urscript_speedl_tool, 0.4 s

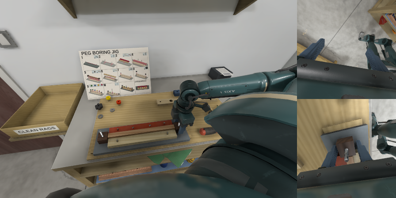R 142 454 314, 0 100 0, 16 0 -99, 49. L -558 218 -189, 0 100 0, 81 0 59, 110. Base. Head -36 42. Camera 506, 0 67 74, 100 0 0

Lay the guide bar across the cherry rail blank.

speedl(in_tool([-0.001, 0.001, -0.029, 0.00, 0.00, 0.00]), a=5) # right
rq_move(143) # right
speedl(in_tool([0.000, 0.000, 0.000, 0.00, 0.00, 0.00]), a=5) # left
rq_move(0) # left
set_base([0.000, 0.000, 0.000])
set_head([0.00, 0.00])
